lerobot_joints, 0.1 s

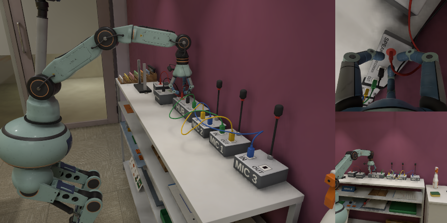R joints 14 39 50 3 80 -11, 606 -146 87, 1 0 -100, 100 -6 1, 29, tips 0 -24 134, 19 11 133, -19 11 132. Torso joints 156. Base. Camera 175 -1228 424, 29 89 -35, 95 -31 0
{"j1.pos": 13.8, "j2.pos": 38.6, "j3.pos": 49.6, "j4.pos": 2.7, "j5.pos": 80.1, "j6.pos": -10.7, "grip.pos": 21, "thumb_x.pos": 0.0, "thumb_y.pos": -24.0, "thumb_z.pos": 134.2, "index_x.pos": 19.4, "index_y.pos": 10.9, "index_z.pos": 132.6, "middle_x.pos": -18.6, "middle_y.pos": 10.9, "middle_z.pos": 132.4, "t1.pos": 156.1, "forward.pos": 0.0, "left.pos": 0.0, "turn_left.pos": 0.0}

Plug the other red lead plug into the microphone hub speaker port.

{"j1.pos": 14.0, "j2.pos": 37.4, "j3.pos": 50.8, "j4.pos": 2.7, "j5.pos": 79.9, "j6.pos": -10.9, "grip.pos": 27, "thumb_x.pos": 0.0, "thumb_y.pos": -25.1, "thumb_z.pos": 132.5, "index_x.pos": 22.0, "index_y.pos": 12.7, "index_z.pos": 132.5, "middle_x.pos": -26.9, "middle_y.pos": 15.8, "middle_z.pos": 132.3, "t1.pos": 156.2, "forward.pos": 0.0, "left.pos": 0.1, "turn_left.pos": 0.0}
